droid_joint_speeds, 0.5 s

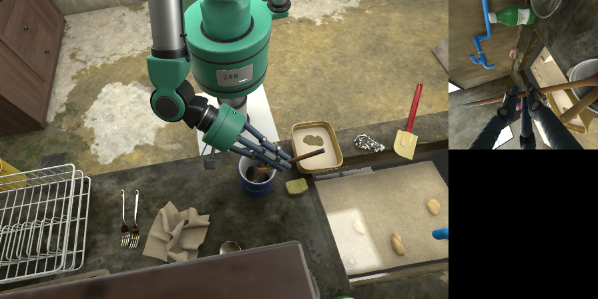R joints 22 -8 57 102 85 62 94, 621 41 1060, 48 76 -44, 20 -59 -78, 18. Torso joints 145. Camera 838 -94 1615, -45 0 -89, 16 98 -8

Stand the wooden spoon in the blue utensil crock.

[0.01, 0.13, 0.10, -0.08, 0.07, 0.00, -0.18, 1.00, 0.000]
